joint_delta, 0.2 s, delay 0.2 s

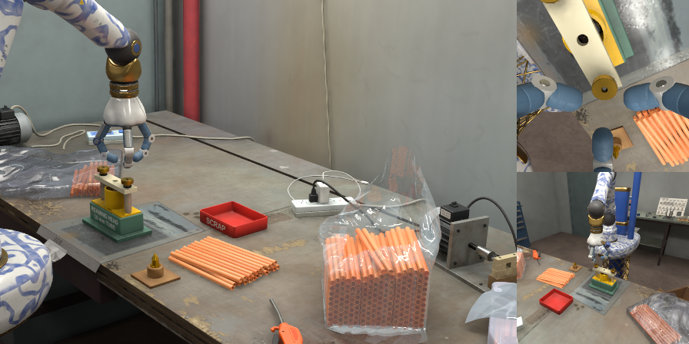R joints -25 23 -6 102 3 55 72, 483 156 165, -1 0 -100, 58 -82 0, 37, tips 0 -26 132, 23 13 133, -23 13 133. Torso joints 479. Base. Camera -387 -1312 718, 61 72 -32, 77 -64 2

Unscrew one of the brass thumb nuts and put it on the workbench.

R410517388506557486999501t500500501i500500500m500500500
